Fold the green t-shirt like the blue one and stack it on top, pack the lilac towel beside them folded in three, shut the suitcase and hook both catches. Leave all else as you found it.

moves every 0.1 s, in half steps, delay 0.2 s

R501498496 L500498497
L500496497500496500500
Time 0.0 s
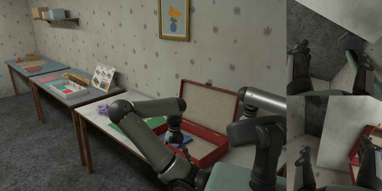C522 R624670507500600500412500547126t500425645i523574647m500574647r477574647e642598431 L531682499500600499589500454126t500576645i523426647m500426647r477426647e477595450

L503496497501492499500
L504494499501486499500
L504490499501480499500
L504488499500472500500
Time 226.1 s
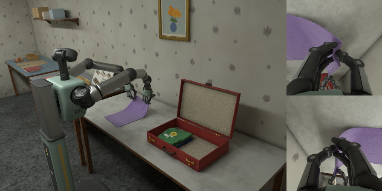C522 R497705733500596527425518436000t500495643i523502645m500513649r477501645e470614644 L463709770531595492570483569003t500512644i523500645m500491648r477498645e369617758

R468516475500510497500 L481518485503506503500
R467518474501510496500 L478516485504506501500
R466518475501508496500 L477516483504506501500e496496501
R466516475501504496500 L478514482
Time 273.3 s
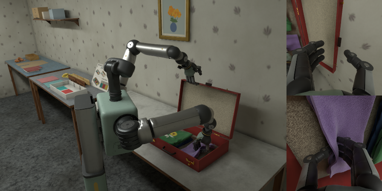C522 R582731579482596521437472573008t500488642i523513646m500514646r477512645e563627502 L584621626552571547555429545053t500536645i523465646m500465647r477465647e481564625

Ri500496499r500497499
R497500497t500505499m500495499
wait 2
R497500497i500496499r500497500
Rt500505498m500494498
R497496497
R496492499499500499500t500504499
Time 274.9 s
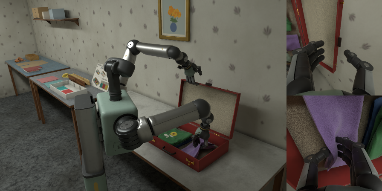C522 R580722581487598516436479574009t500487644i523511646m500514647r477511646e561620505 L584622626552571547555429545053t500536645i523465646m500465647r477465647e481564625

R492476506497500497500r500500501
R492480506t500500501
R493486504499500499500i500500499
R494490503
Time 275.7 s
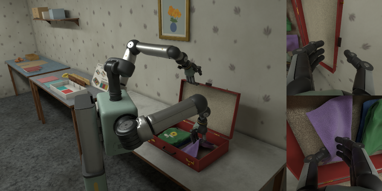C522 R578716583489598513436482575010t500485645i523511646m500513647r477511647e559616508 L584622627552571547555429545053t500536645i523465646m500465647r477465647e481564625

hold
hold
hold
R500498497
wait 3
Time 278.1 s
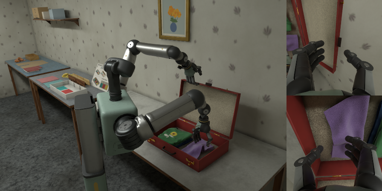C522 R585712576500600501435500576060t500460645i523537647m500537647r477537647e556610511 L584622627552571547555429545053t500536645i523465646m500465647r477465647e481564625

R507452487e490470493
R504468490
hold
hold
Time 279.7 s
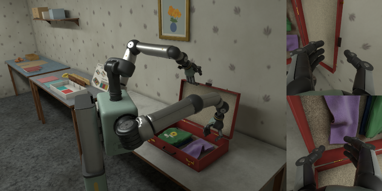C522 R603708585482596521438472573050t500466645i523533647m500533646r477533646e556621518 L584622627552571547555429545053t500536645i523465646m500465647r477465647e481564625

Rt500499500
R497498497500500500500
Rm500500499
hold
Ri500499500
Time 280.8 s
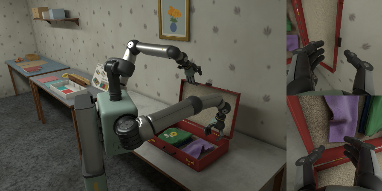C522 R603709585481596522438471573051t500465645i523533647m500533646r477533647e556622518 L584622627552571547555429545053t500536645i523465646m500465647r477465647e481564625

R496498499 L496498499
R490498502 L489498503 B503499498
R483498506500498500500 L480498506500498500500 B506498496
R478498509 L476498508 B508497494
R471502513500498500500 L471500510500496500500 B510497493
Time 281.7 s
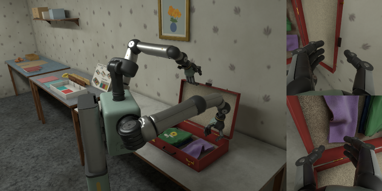C522 R603709585481596522438471573051t500465645i523533647m500533646r477533647e562620514 L583622627553571547555429545053t500536645i523465646m500465647r477465647e483564630

R462498519500496500500 L456498516500496500500 B514495491
R466500515 L461498512e475498512 B512496491
R468498513501496501500 L465498511501496501500 B511497492
R473496510 L470498508 B509497494
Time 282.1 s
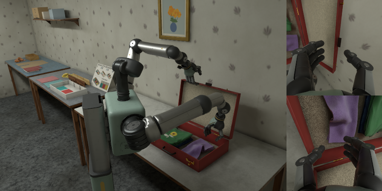C522 R603709585481596522438471573051t500465645i523533647m500533646r477533647e567619510 L584622627553571547555429545053t500536645i523465646m500465647r477465647e485564633

R482496507 L477498506500498500500 B506498496
R489500503 L486498503 B503499497
hold
hold
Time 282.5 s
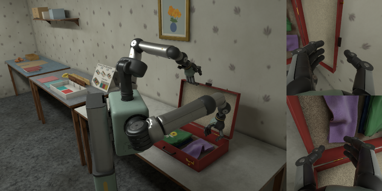C522 R603709585481596522438471573051t500465645i523533647m500533646r477533647e570619509 L584622626553571547555429545053t500536645i523465646m500465647r477465647e487564634

hold
hold
R496498493t500499500i500501500m500501500r500501499 L499502496500502503500t500501500i500499500m500499500r500499500
R491496492t500495500i500505500m500504500r500504499 L496508493500506506500t500503500i500497500m500497500r500497500
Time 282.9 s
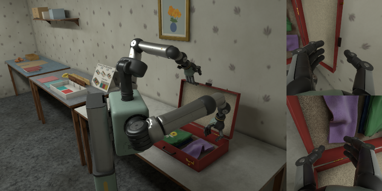C522 R602709585481596522438471573051t500465645i523533647m500533646r477533647e570619509 L583622626553571547555429545053t500536645i523465646m500465647r477465647e487564634

R488494486r500504500 L494514489503510508500
R484494482 L493518487503512511500
R481492479t500498500 L493522485503514514500
R478492476500500497500 L494528483503518517500
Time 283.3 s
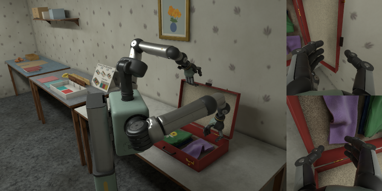C522 R601708583481596522438471573057t500462645i523537647m500536646r477537647e571617505 L583624625552573545561432541057t500538645i523463646m500463647r477463647e487564635

R473494474 L495536479505522521500
R473494471 L495540476505524524500
R473494471 L497542475503526525500
R474494472 L498542476503526525500
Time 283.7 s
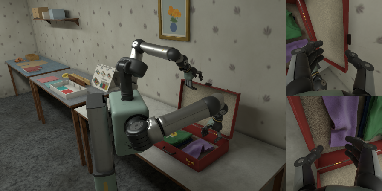C522 R597707579482596522438472573059t500461645i523537647m500537646r477537647e572616499 L582630622548578541573439531058t500539645i523462646m500463647r477463647e489565635

R474496475500500497500 L501544476503526525500e529506490
R474496478 L502544477502526524500
R474498478 L504544479500526523500
R476500479 L507542479499526521500
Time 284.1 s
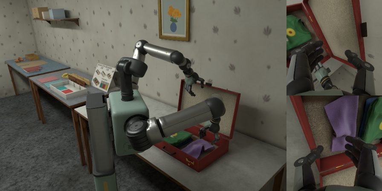C522 R591706573484596522437472573059t500461645i523538647m500537646r477537647e574614489 L582641617538586534589456512058t500539645i523462646m500463647r477463647e496567634

R476500479 L508544477499528521500
R476500479 L509544476498528520500
R474502478499500499500 L511544474496528521500
R476502479 L512542473496528521500
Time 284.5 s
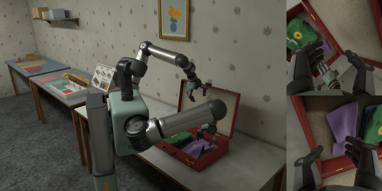C522 R586707569484596522437472573059t500461645i523538647m500537646r477537647e575614483 L584651612529592526596471493058t500539645i523462646m500463647r477463647e503570634

R477502481 L514544471499528521500
R478504482501500499500e500496483 L515546473499528521500e548514471
R480504483 L516548471498528523500
R483502486 L516548471498528520500
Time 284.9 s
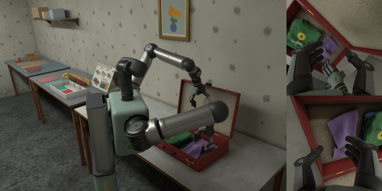C522 R581707564485596522437473573059t500461645i523538647m500537646r477537647e575613478 L587661606518596519595487473058t500539645i523462646m500463647r477463647e513574629

R484504488 L516552471498528520500
R487504490 L516554471496528521500e562544473
R490502493499500499500 L515556470498524520500e563550469
R493504496 L515562470499522518500
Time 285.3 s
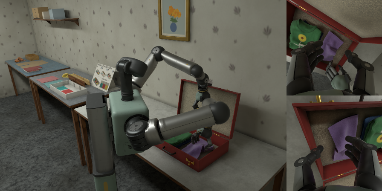C522 R578708562485596522437473573059t500461645i523538647m500537646r477537647e575613476 L591673601506599515589502454058t500539645i523462646m500463647r477463647e524580623

R493504496 L516564469502520516500
R493504496 L518566467502518516500
R493504496 L518570467500518514500
R494504497 L518572467500518514500e554568449
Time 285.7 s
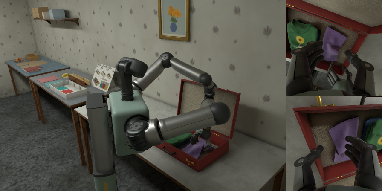C522 R577710561486597522437474573059t500461645i523538647m500537646r477537647e575613475 L595686594494599514579513440058t500539645i523462646m500463647r477463647e536589613

R496504499 L518570470502516513500e548572447
L515562473500512511500
R494502500 L511552477500512508500
L510540481500510506500
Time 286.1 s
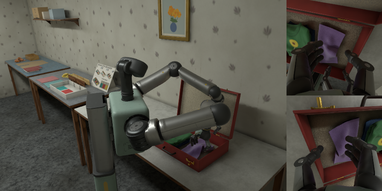C522 R576711560486597522437474573059t500461645i523538647m500537646r477537647e575614475 L599702588485598516569522431058t500539645i523462646m500463647r477463647e546603602

R497500500 L507530487500506506500
R499500501 L504522490500504503500
L501512496
R497500500 L497502500500502500500
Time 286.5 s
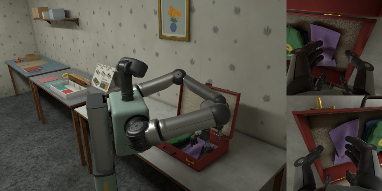C522 R576711560486597522437474573059t500461645i523538647m500537646r477537647e575614475 L601710584480597517563526427058t500539645i523462646m500463647r477463647e549610595

L496498501
hold
hold
hold
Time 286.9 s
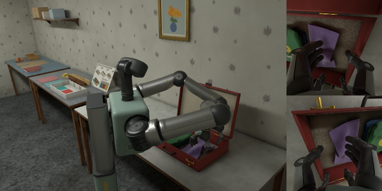C522 R576711560486597522437474573059t500461645i523538647m500537646r477537647e575615475 L602711583481597517562526426058t500539645i523462646m500463647r477463647e549610594

R500498503 L497498503
hold
hold
hold
R497504503t500503500i500496500m500497500r500496500 L496504504t500496500i500503500m500503500r500503500
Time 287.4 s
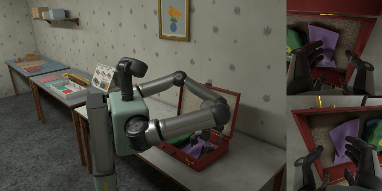C522 R576711561486597522437474573059t500461645i523538647m500537646r477537647e575615475 L602711584481597517562526426058t500539645i523462646m500463647r477463647e549610594

R494512506500500497500t500502500i500499500m500499501r500499500 L494512506499498499500t500498500i500501500m500501500r500501500
R493520507499500496500t500506499i500497499m500497500r500497499 L495520509496498499500t500494499i500503500m500503500r500503500e509526520
R492526509497500497500t500502500i500498500m500498500r500498500 L496526510496500499500t500498500e508530524
R492534511496500496500t500502500r500498500 L496536513494500497500t500498500i500501500
R490542513497500494500t500506500i500496500m500496500r500496500 L495542511494500497500t500494500i500504500m500504500r500504500
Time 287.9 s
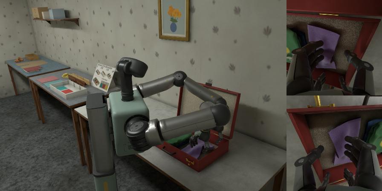C522 R575715562487597521437476573054t500464644i523535646m500535647r477535646e576616478 L601715585481597515563524426053t500535645i523464646m500465647r477465647e550613599

R492542511497500494500t500501500i500499500m500499500r500499500 L496542510496500496500t500499500i500501500m500501500r500501500e505534527
R492542509496500496500 L495542509496500496500t500501500i500501500m500501500r500501500e505538527
R493538507496500496500 L496536507496498496500e505536521
R493532504497500494500 L496530504497500497500
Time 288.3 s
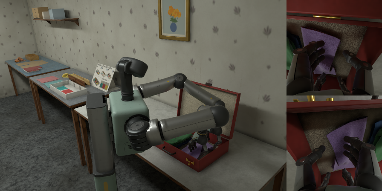C522 R574724564490598518436480574048t500467645i523533647m500533646r477532647e576621484 L601724587483598512563520425048t500533645i523467646m500467647r477467647e551620606

R494522503 L496522501497500497500
R497514500499500499500 L496516499
R499508501 L494508497e502520507
R500504503 L493502496e502520507
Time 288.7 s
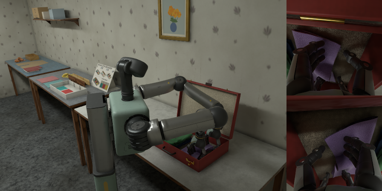C522 R573730566493598516435483574050t500466645i523533647m500533646r477533647e576624488 L601730588485598509564517425050t500534645i523467646m500467647r477467647e551623608

L491502495i500501500
R503502503 L490502493
R503502503t500499501 L489502492
R503502503r500501500 L490502493
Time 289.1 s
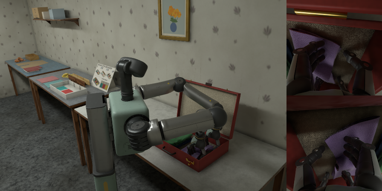C522 R573731566493598516436483575050t500466644i523533646m500533646r477533647e576625488 L600731587486599510564516425050t500534645i523467646m500467647r477467647e551625610

hold
Lt500501501
hold
hold
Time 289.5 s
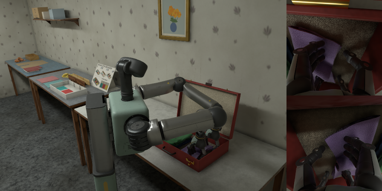C522 R574731566493599515436484575050t500466645i523533646m500533646r477533647e576625489 L599731586486599509564516425050t500534645i523467646m500467647r477467647e551625610

Rt500498501
Lr500499500
Lt500502500
R501504501503500500500t500502500i500497500m500497500r500497500 L496502499500500503500t500497500i500503500m500503500r500503500
R503504500507500504500t500506500i500494500m500494500r500494500 L496504496504500507500t500494500i500506500m500506500r500507500
R503506500510500507500t500510500i500491500m500491500r500491500 L496506496509500508500t500490500i500509500m500510500r500510500
R501508501511500508500t500512500i500488500m500489500r500489500 L496508496510502510500t500488500i500512500m500512500r500511500
R497510506510498507500t500512500i500488500m500488500r500488500 L493510502509502508500t500487500i500512500m500512500r500512500
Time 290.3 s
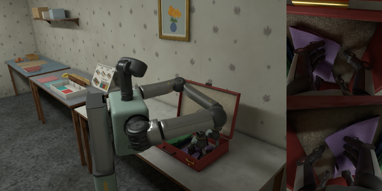C522 R574730566491598518436481575045t500467645i523531647m500530647r477530647e577625486 L599730586484598511564519425045t500533645i523469647m500470647r477471647e552626606

R493510510510498507500t500512500i500493500m500493500r500495500 L489510506507500507500t500488500i500507500m500505500r500505500
R492512511509498508500t500506500i500495500m500495500r500495500 L487510510506500508500t500494500i500505500m500506500r500506500
R490510510507500507500t500505500i500495500m500496500r500496500 L487508510506500508500t500494500i500505500
R489510512507500504500t500505500 L487508510506500506500t500496498i500502499m500503499r500503499
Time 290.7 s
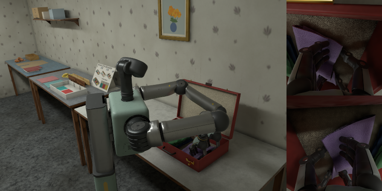C522 R575730566487597523437475573026t500476645i523520647m500520647r477520647e577627483 L599731585480597516563525426024t500522645i523480647m500481647r477481647e553627600

R487510510507500504500 L489508509506500506500t500491498i500504499m500504499r500504499
R489510512506498506500t500501500 L489508509t500488496i500505498m500506498r500506498
R490510510t500505498i500497499m500497499r500497499 L489506509504500504500
R488508513504500504500t500509497i500495498m500495498r500495498 L489502509i500503500
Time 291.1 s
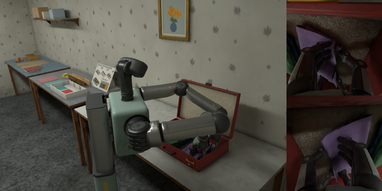C522 R574730566485596526438471572020t500479645i523516647m500516647r477517647e578628481 L598731586477595519562530427013t500517644i523485646m500486646r477486646e553628597

R487508510t500511497i500495498m500495498r500494498 L492502509t500498499i500501501m500502500r500501500
R490504507t500508498 L492502509t500501501i500499502m500500501r500499501
R492502506i500498500m500498500 Lt500502501
R493502504m500498500 L492502506t500502502i500496502
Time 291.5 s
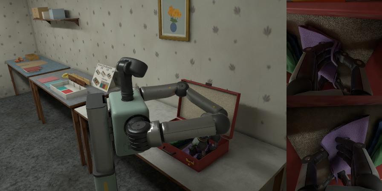C522 R573731568483595527438469572009t500485643i523510644m500511645r477511645e578629481 L597731588476595521561532427006t500512642i523490644m500488645r477490645e553628597

Rt500502500i500500501 L494502506t500502501
Rt500501500i500501501m500499500r500500501 Lt500502501
Rt500500501i500502502m500500501r500501502 Lr500499501
Rt500499501
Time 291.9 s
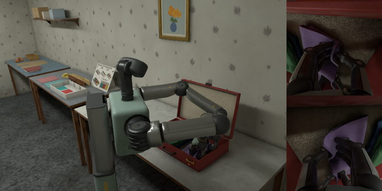C522 R572731568483595527438468572008t500485643i523509644m500511645r477510645e578630481 L597731588476595521561532427008t500514644i523490645m500488646r477489645e553628598

Lt500501501m500499501
hold
Lt500501501r500498501
Lt500499500i500497501m500500501r500499500
Rt500504499i500500501m500498500r500499500 Lt500496499i500499501m500502500r500501500
Rt500508498i500498500m500496499r500497499 Lt500492497i500501500m500504499r500503499
Rt500509497r500497499 Lt500491496i500502500m500505498r500504499
Ri500497499m500496499r500497499 Lt500491497i500502500r500504499
Rm500495499r500496499
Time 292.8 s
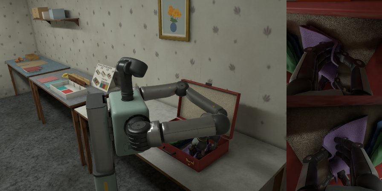C522 R572731568483595528438468572007t500486644i523508645m500510646r477509646e578629481 L597731588476595521561532427006t500513643i523491645m500489646r477491645e553628598

hold
Rt500508497 Lr500503499
Li500502499m500506498
hold
Li500502500
hold
R496502501 L496500504
R494496500499500499500 L497496506499500499500t500492497
R492488500497500497500e497484511 L497488509497500497500
R487480502493500496500 L497478514496500496500
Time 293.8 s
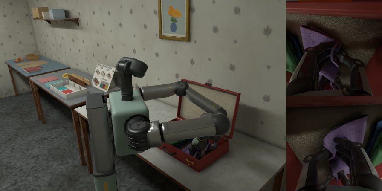C522 R572731569483595528438468572006t500486644i523508645m500510646r477509646e578629481 L597731588476595521561532427006t500512644i523492645m500489646r477492645e553628598

R487470502491500495500 L498470517494500492500i500502499
R486462500491500495500 L499462516493500490500m500507498
R487456499490500493500i500497499 L502456516493500490500
R490454496489500495500 L504454513491500492500
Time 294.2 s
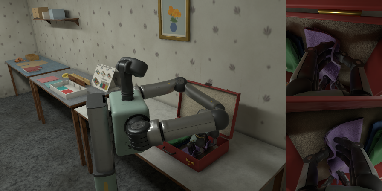C522 R570725569487597522437474573006t500487644i523508645m500510646r477508645e577623485 L597725591481597517563525426005t500511644i523492645m500488646r477494645e551621608

R491452495489500495500t500508497 L506452508490498490500r500501500
R491452495490500493500m500494498 L507452507490498490500
R493454493489500492500 L507454507491500492500
R496458493487500493500r500497499 L506458503491500492500t500492497r500501500
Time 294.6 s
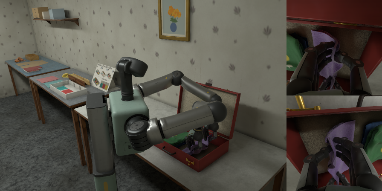C522 R569715567492599514436484575006t500487644i523507645m500510647r477507645e574615488 L599715593488599510565515425005t500511644i523492645m500488646r477494645e547614617

R501462490490500493500e485464519 L508460497491500492500
R508466483490500493500i500498500 L514466488491500492500
R514470477491500495500 L519470480491500492500i500502500r500501500
R518476473493500496500 L521474476493500493500
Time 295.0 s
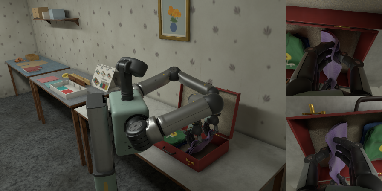C522 R569707565497600506435493576005t500488644i523506645m500511647r477507645e571607491 L601707593494600503565507424005t500511644i523492645m500488646r477494645e543610622

R519482474494500494500i500498499 L519482477496500496500
R514488480496500496500 L515488481496500496500i500502499m500508498
R508492486497500497500 L508492486
Lt500491496i500502499r500501500
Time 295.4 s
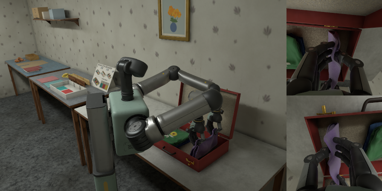C522 R573703560500600502435499576005t500488644i523505645m500511647r477506645e570603489 L606703588498600499565501424005t500511644i523493645m500488647r477495645e544609621

R499498499499500499500
L497498500
hold
R499498499
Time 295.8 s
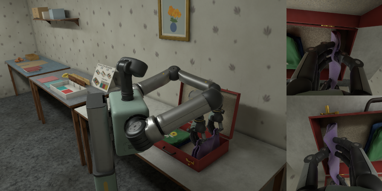C522 R574703559501600501435500576005t500488644i523505645m500511647r477506645e570603489 L607702587498600499565500424005t500511644i523493645m500489647r477495645e544609620

Lr500501499
hold
hold
Lr500501500
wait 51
R496504496 L499504499
R496510493 L500510497
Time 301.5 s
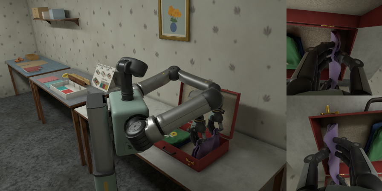C522 R574703559501600501435500576005t500488644i523505645m500511647r477506645e570603489 L607702588498600499565500424005t500511644i523493645m500489647r477496645e544609620

R494518492 L501518499
R493522493 L500522500
R490526502499500499500 L494526506499500499500
R485528510497500497500 L488526513497500497500
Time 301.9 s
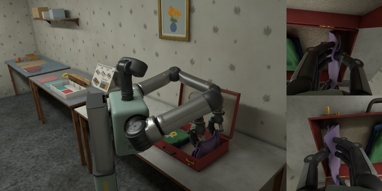C522 R573706558501600501435500576005t500488643i523505645m500511647r477506645e571605489 L607706587498600499565500424005t500511644i523493645m500489647r477496645e545611620

R478528520497500497500 L479526522496500496500
R472526526497500497500 L475526529497500494500
R472526529497500497500 L474526530
R471526530497500497500t500507497e491514550 L471526530497500497500
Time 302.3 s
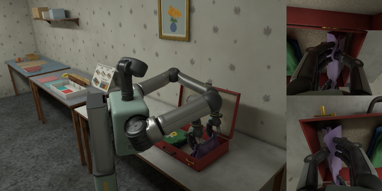C522 R570712562503600499435503576005t500488643i523505645m500511647r477506645e571609496 L604713591501600496565497424005t500511644i523493645m500488647r477496645e542614628

R472526526497500497500 L474526527497500497500
R474526525497500497500 L475526526497500497500
R475526523497500497500 L478524526497500497500
R476526522497500497500 L478524523497500497500
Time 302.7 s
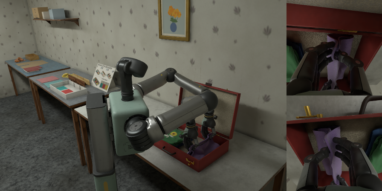C522 R564718568505600497435506576005t500488643i523505645m500511647r477506645e569612505 L598719598502600494565494424005t500511644i523493645m500489647r477496645e538617637

R476526522497500497500 L476524525497500497500e484512529
R476524522497500497500 L478524523e485510524
R478520520 L479522522499500499500e486512523
R482516516499500499500 L485516516497500497500e488508519
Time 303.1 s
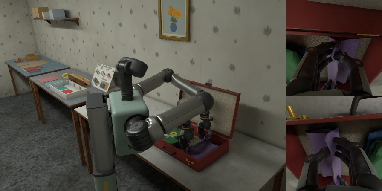C522 R559724574507600494436509576005t500488643i523505644m500511647r477506645e567616514 L593724603504600492565491424005t500511644i523493645m500489647r477496645e534619644

R486514512 L488512513e492506511
R490508507499500499500 L492506509e495508509
R493502502 L494502503
hold
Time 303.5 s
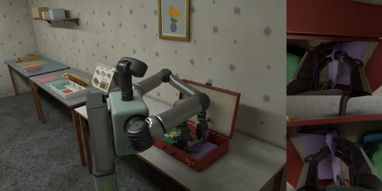C522 R557728577508599493436510576005t500488643i523505644m500511647r477506645e565619519 L591728606505599491565489424005t500511644i523493645m500489647r477496645e531620648

hold
hold
R494500503499500499500 L496498504500500497500
R489500509 L490500510499500496500
R486500512497500497500 L486500514496498496500
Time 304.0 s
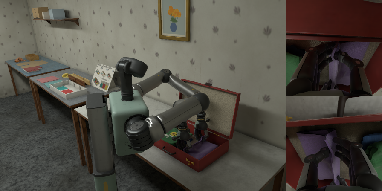C522 R556728577508599493436511576005t500488643i523505644m500511647r477506645e564619520 L590728606505599491565490424005t500511644i523493645m500489647r477496645e531621648

R485500510497500497500 L488500513
R486500509497500497500 L490498510499500499500
R490498507 L490498507
hold
